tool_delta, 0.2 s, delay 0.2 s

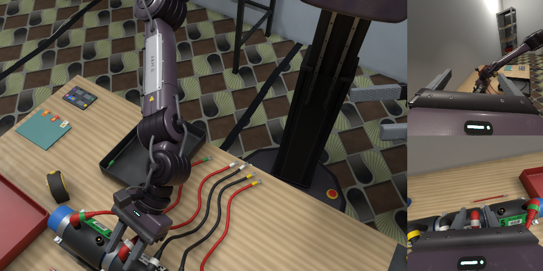R -166 749 278, -48 68 -55, -76 0 65, 42. L 240 410 361, -100 7 -2, 1 39 92, 110. Camera 875, 0 79 61, 100 0 0

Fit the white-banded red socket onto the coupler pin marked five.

R499500502499500501460 L500500500500500500500
